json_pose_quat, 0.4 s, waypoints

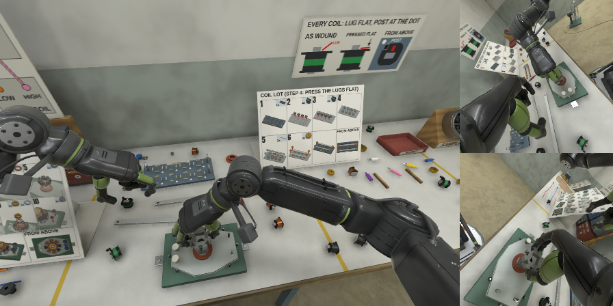R 339 108 892, 5 2 -100, -30 95 1, 49, tips 15 15 124, 23 78 125, 6 78 126, -10 42 56, -22 42 51. L 360 256 1005, -1 0 -100, -36 93 0, 37, tips 15 -11 114, 15 -83 115, 6 -43 74, -10 -40 66, -21 -39 60. Base. Head 6 41. Camera 106 11 1383, 75 7 -66, 10 -100 0
{"right": {"position": [0.339, 0.108, 0.892], "rotation": [0.024, -0.153, 0.988, 0.008], "gripper": 0.049, "thumb": [0.015, 0.015, 0.124], "index": [0.023, 0.078, 0.125], "middle": [0.006, 0.078, 0.126], "ring": [-0.010, 0.042, 0.056], "little": [-0.022, 0.042, 0.051]}, "left": {"position": [0.360, 0.256, 1.005], "rotation": [0.004, 0.183, -0.983, -0.001], "gripper": 0.037, "thumb": [0.015, -0.011, 0.114], "index": [0.015, -0.083, 0.115], "middle": [0.006, -0.043, 0.074], "ring": [-0.010, -0.040, 0.066], "little": [-0.021, -0.039, 0.060]}, "base": [0.000, 0.000, 0.000], "head": [0.099, 0.719]}

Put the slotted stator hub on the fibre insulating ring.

{"right": {"position": [0.338, 0.108, 0.880], "rotation": [0.024, -0.154, 0.988, 0.006], "gripper": 0.034, "thumb": [0.016, 0.029, 0.122], "index": [0.023, 0.071, 0.124], "middle": [0.006, 0.071, 0.124], "ring": [-0.010, 0.042, 0.057]}, "left": {"gripper": 0.038, "middle": [0.006, -0.044, 0.074]}, "head": [0.101, 0.718]}
